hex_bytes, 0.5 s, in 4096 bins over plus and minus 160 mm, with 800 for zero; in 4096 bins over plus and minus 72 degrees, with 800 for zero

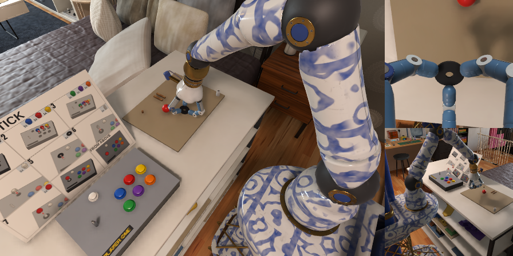R -13 587 541, -17 98 9, 86 10 50, 31, tips 0 -23 132, 21 12 132, -20 12 132. Base. Camera 1505, 2 79 62, 100 -3 0

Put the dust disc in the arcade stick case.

5742F370D8BE8FE765E31800800800800800800800800800800800800
